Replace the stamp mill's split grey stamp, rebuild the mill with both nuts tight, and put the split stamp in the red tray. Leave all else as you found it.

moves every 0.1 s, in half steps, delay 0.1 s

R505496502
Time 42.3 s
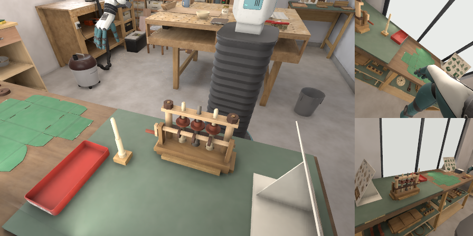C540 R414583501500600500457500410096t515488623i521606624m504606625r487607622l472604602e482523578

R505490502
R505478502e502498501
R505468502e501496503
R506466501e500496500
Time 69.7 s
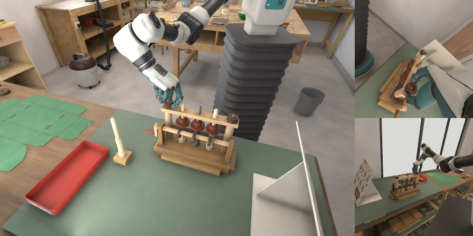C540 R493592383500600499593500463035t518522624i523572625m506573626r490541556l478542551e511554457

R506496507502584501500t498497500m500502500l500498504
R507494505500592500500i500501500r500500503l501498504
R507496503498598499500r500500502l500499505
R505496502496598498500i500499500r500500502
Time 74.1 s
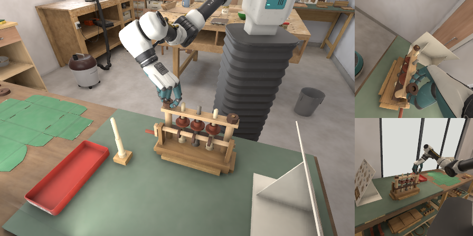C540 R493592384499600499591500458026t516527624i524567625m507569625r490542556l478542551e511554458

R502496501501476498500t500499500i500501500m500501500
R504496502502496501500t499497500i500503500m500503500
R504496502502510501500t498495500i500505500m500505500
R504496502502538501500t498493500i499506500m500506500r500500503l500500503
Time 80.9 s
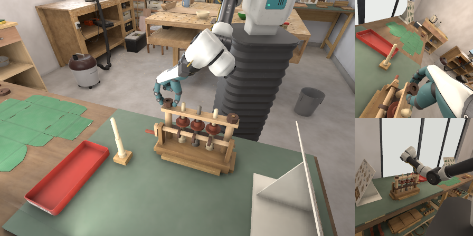C540 R493591383500600499409500541031t516525624i524569626m506573625r490540566l478539559e543567446

Rt500510497i499495498m500494498r500501498l501500499
Rt501518495i499491497m499490497r500500497l501500497
R504496502t501514496i499492498m500492498
Rt501516495i499490498m500491498r500500497
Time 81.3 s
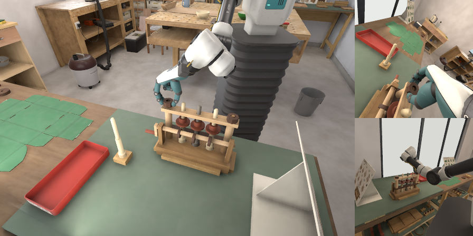C540 R493592383500600500409500541026t516528624i524568625m506571624r491540564l479539557e543567445

Rt501520494i498489497m500490497r500500497l500500498
Rl500500498
R504496502500498500500i498487497m499489497r500500497l501501498
R503494503500474500500t501519494i498488497r500500497l501501498
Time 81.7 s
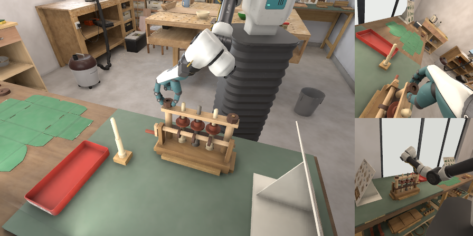C540 R493592383500600500409500541026t516528624i524567625m506570625r491540561l479539555e543567445

R505494504500440500500t501518494l500501498
R504494506500408500500t501517495i499489497m500490497r499501497l500500498
R504494506500388500500t501518495l500500498
R502494505500376500500t500520494i499488497m501490497l500501498
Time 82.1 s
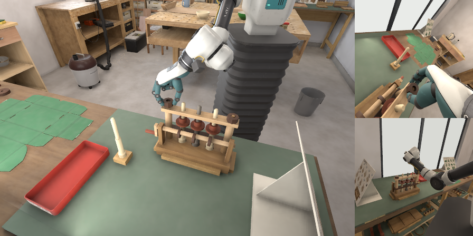C540 R494591383500600500401500487026t516528624i524567625m506570625r490540558l479540552e539576457

R502494505500372500500
R500494504498376499500t500519494i498489497r500502499
R501494503498380499500t499518494i498491497m500492497
R501494503498382499500t499516495l500501500
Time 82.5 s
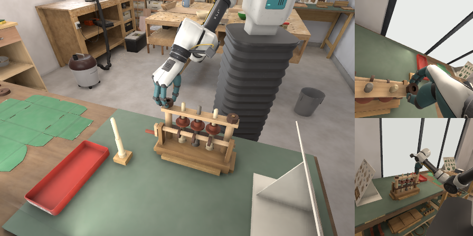C540 R494591384500600501445501417026t516527624i524566625m507569625r490542556l478541551e519577476

R501494503498384499500t499515496i499492498m499493498r500501499
R499494502498388499500t500517495
R499494502498394499500t500519494i499491497m500492497
R498494499499400497500
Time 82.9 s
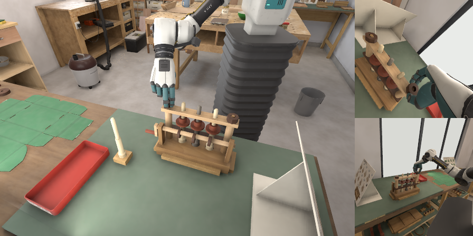C540 R494591384499600501519501402026t516527624i524566625m506569625r490543556l478542551e504566482

R498494499499402497500i499491498
R496494498499400497500
R497494497498404499500t499521493i498490497m499491497
R499494497500410500500t499520494
